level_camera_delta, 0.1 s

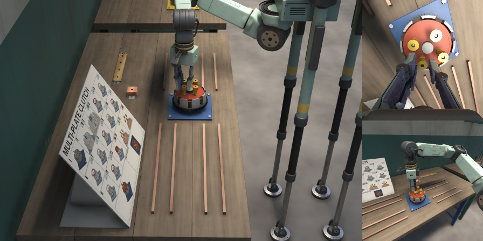R 2 937 1454, 0 100 0, 91 0 -40, 23. Base. Camera 1052, -1 60 80, 100 1 0

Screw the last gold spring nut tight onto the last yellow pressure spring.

R500500500500442500500 B500500500
